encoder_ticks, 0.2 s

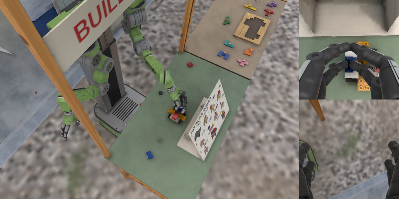R joints 83 -29 44 121 116 164 129, 158 -502 143, 20 -28 -94, -20 -95 24, 126, tips 18 -74 147, 18 74 147, -18 74 147, -18 -74 147. L joints -25 -31 86 49 6 -84 143, 575 43 112, 61 3 -79, 5 -100 0, 0, tips 18 8 146, 18 -5 146, -18 -9 147, -18 9 147. Torso joints 656. Base. Camera 801 -612 1387, -29 39 -87, 80 60 0
2997,1722,2548,3430,3370,3918,3516,126,18,-74,147,18,74,147,-18,74,147,-18,-74,147,1760,1694,3027,2608,2119,1098,3674,0,18,8,146,18,-5,146,-18,-9,147,-18,9,147,656,0,0,2048

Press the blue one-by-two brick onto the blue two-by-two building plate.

2997,1722,2548,3430,3370,3918,3516,126,18,-74,147,18,74,147,-18,74,147,-18,-74,147,1762,1691,3028,2611,2121,1098,3672,0,18,6,146,18,-1,144,-18,-3,144,-18,2,144,656,0,0,2048
